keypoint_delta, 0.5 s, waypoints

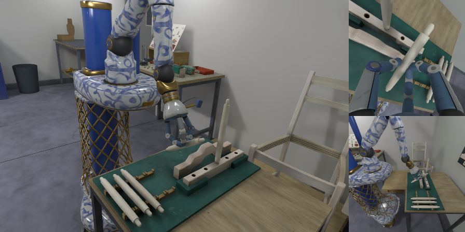R 59 384 672, 33 82 -46, -75 -6 -65, 12, tips 0 -20 145, 5 9 142, -6 9 142. Base. Camera 493, 3 39 92, 100 -7 0

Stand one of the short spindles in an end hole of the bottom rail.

R545494582561438481582445493t500526486i482483484m518484484 B500500500
